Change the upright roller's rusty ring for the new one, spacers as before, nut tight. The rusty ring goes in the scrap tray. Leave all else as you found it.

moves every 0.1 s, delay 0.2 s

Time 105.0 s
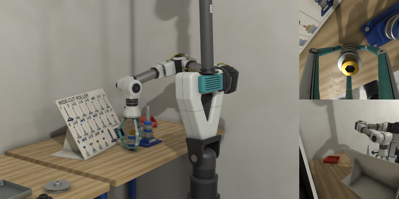C510 R476645753500600500599500487056t500466700i530518700m470517700e539550812

Rt500505499i494497499m505497499
Rt500513496i485491495m515491495
Rt500522494i475486492m524486492
Rt500523494i473484491m527484491
Rt500522494
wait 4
R501498499
hold
hold
hold
R500495499
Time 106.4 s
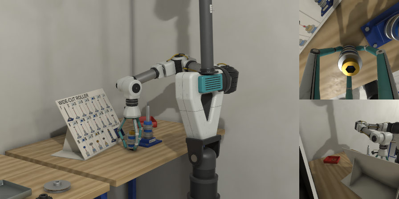C510 R476645753500600500599500487049t500470699i527516700m473516699e539550812

R500488499
R500478499
R500464498
R501452498e509474500
R501444500
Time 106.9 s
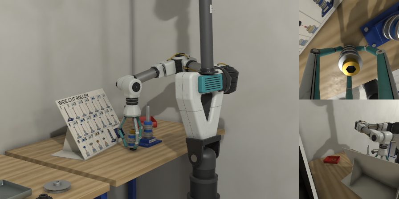C510 R476641754500600500599500487049t500470699i527516700m473516699e540547812

R502440501500499499500
R504439504
R504439506
R506439508500499500500
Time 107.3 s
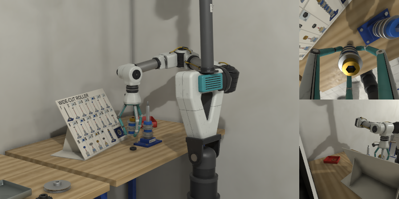C510 R477624754500600500599500487049t500470699i527516700m473516699e544538812

R509440510
R512442515
R515446521e529480503
R519452528500499500500e535484505
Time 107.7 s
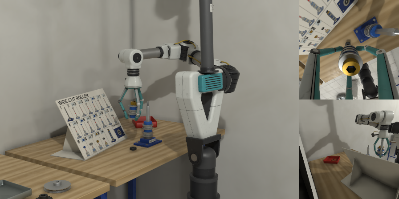C510 R479604757500600500599500488049t500470699i527516700m473516699e550530812

R523459533e539490507
R527469538e542498509
R528480541501499499500e544504511
R526493538e538509510
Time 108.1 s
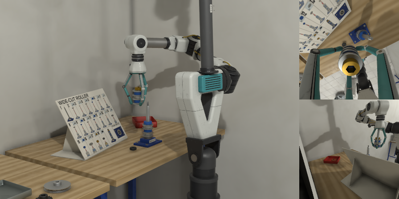C510 R485590767499600500599501489049t500470699i527516700m473516699e563526815

R522502532501499499500t500520495i474483490e534511509
R514508520e522510506
R508509510501499500500e514508504
R503506502
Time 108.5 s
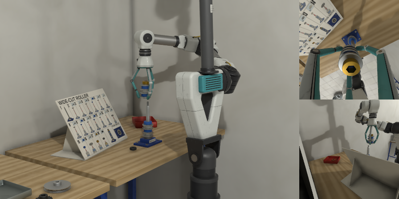C510 R494588780500600500599500490049t500470699i527516700m473516699e574529818

hold
hold
hold
hold
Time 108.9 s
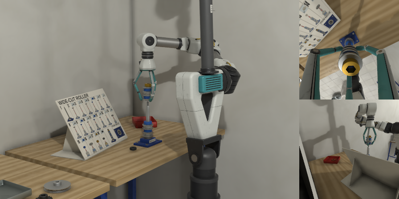C510 R495591782500600500600500491049t500470699i527516699m473516699e575530818

hold
R499497498
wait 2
R500501498
R500506498
R500512498
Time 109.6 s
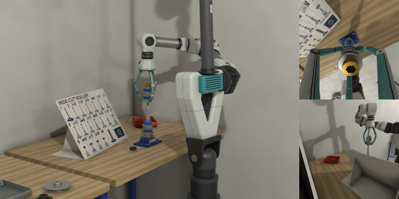C510 R495591782500600500600500491049t500470699i527516699m473516699e575530818

R500517498500501500500
R500519498
R500520498
R500520498
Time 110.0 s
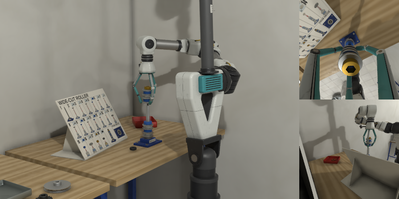C510 R495596782500600500600500490049t500470699i527516699m473516699e575533819

R500520498
R500521498
R500520498
R500520498e502509502
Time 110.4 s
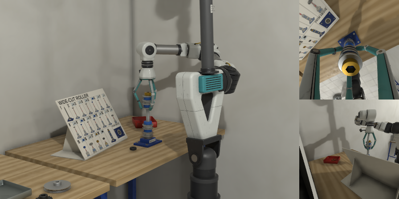C510 R495604782500600500599500490049t500470699i527516699m473516699e574536820

R500520498e502509502
R500520498e502509502
R500519498e502509502
R500517498
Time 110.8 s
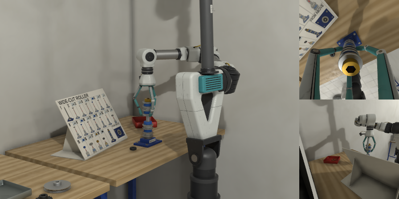C510 R495612782500600500599500490049t500470699i527516699m473516699e574539821

R500513498
hold
R499501498
R500498498500500500500
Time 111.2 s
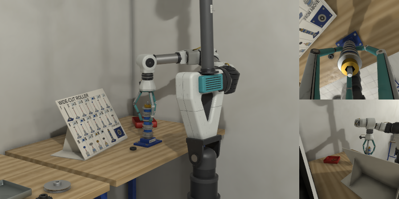C510 R495618782500600500599500490049t500470699i527516699m473516699e574541821

hold
Rt500519495i473484490m526483490
hold
R499499498t500510498i486492496m513491496
Rt500501500i500500501m500500501
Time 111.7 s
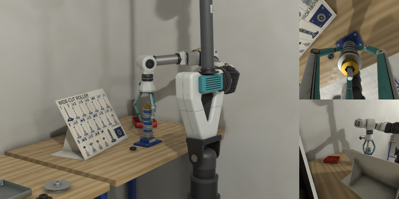C510 R495619782500600500599500490050t500470699i528517699m473516699e574542821

Rt500499500i501500500m499501500
R500499498t500498500i501500500m499500500
Rt500498500i501500500m498500500
Rt500497500i501500500m498501500
Rt500494500i505502499m495502500
hold
Ri502501500
hold
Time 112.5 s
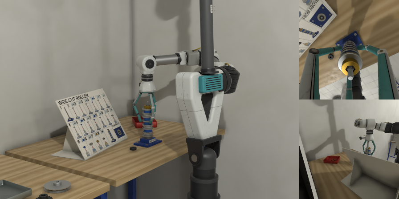C510 R495619782500600500599500490061t500463699i533519699m468519700e574542821

R500499499t500499500
hold
R500494499
R500484499
R500469498
R500452498
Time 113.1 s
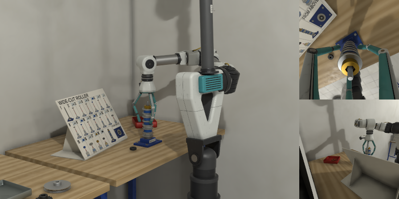C510 R495618782500600500599500490065t500461699i534519700m467519700e574541821

R500440498
R500434498e504472493
R498441494500494499500
R494453487500483499500
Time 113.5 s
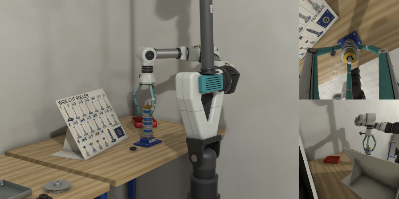C510 R495603782500600500599500490065t500461699i534519700m467519700e575534819

R486471475500470499500
R476486462500461500500
R471504453500456500500
R469519450500454500500e452507491
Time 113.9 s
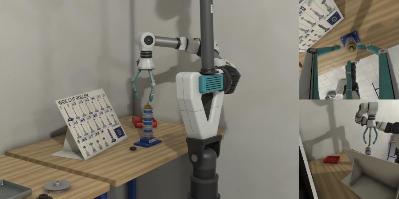C510 R492588778500600500599500511065t500461699i534519700m467519700e568528817

R473535454500453500500e456516493
R477546461500452500500e463523496
R483555470500452501500
R487560477499453501500
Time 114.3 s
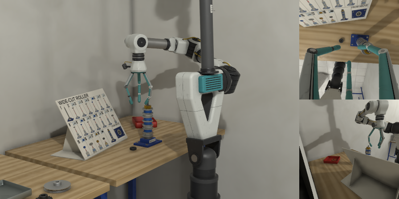C510 R482595762501600500580499560065t500461699i534519700m467519700e551532813

R491564483499453501500
R494565488500453500500
R496564491500453500500
R498560493500453500500e493534501
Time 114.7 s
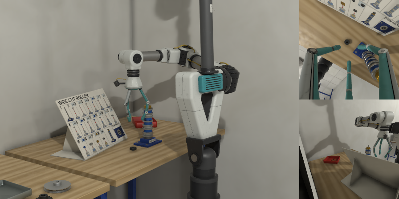C510 R478616755500600500537500593065t500461699i534519700m466519700e544545813

R499551495500454501500
R499537497500458501500
R500523498500468501500
R500511498500481500500
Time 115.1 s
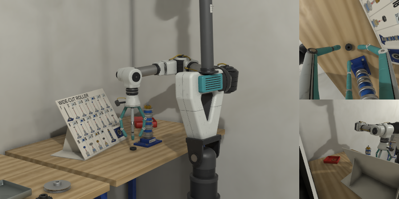C510 R477635753500600500484500599065t500461699i534519700m466519700e541555813

hold
R500500499
R500499499
hold
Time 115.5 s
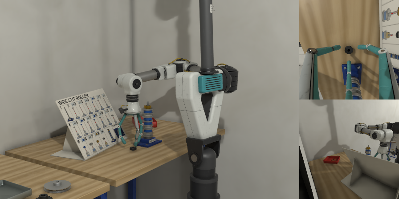C510 R477640753500600500462500592065t500461699i534519700m466519700e541557813

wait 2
R500502498t500505501i495497500m504497500
R501506498t500509501
R501512497t500505500i495497500m505498500
R501516497t500504500i495498500m505498500
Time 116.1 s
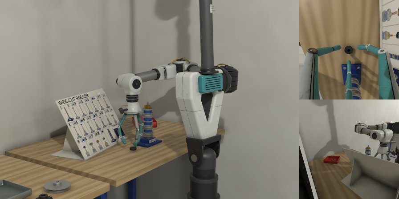C510 R477640753500600500462500593056t500466700i530517700m469517700e541557813

R501516498t500504499i496498499m504498499
R501512499t500511498i489493497m511493497
R501507499t500501500i500499500m501499500
Rt500497501i502501501
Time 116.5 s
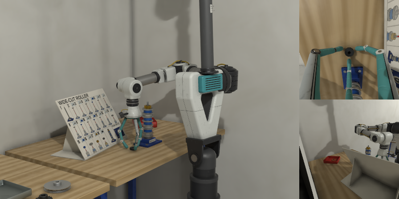C510 R477646753500600500462500592041t500474699i523513699m476514698e540560813

hold
Rt500498500
hold
hold
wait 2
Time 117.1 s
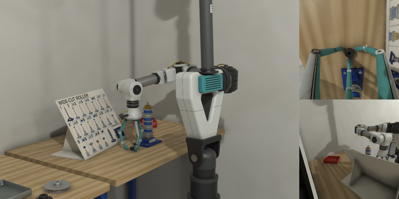C510 R478647753500600500462500593045t500471699i525514699m475514699e541560813

R499499499
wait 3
Rt500503500i498499500m502499500
Rt500505500i496498500m504498500
Ri496498500
Rt500505500i496498500m504498500
